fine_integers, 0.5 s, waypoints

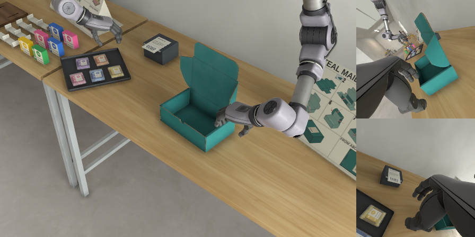R -5 -449 1031, -12 12 -99, -68 71 17, 52, tips 15 13 124, 23 80 125, 5 81 126, -14 81 122, -35 81 109. L 202 153 987, -10 -25 -96, 33 91 -26, 52, tips 15 -13 124, 23 -80 126, 5 -80 125, -14 -81 122, -35 -81 109. Base. Camera 1172 420 1915, -67 -32 -67, -43 90 0
-483,-44888,103115,11469,-28426,-2445,5197,1453,1347,12423,2347,7992,12548,500,8096,12568,-1377,8050,12205,-3519,8102,10942,20186,15312,98706,-5277,-30174,4030,5194,1529,-1315,12417,2349,-8017,12560,500,-8000,12509,-1381,-8087,12152,-3509,-8051,10929,0,0,0

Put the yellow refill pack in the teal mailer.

-484,-44887,103115,11467,-28421,-2451,5191,1444,1359,12424,2340,8011,12549,500,8160,12563,-1402,8030,12203,-3502,8098,10944,23553,15969,98710,-5406,-30141,4016,5191,1537,-1320,12418,2366,-8085,12532,500,-7989,12508,-1374,-8106,12154,-3488,-8000,10920,-3143,-756,85
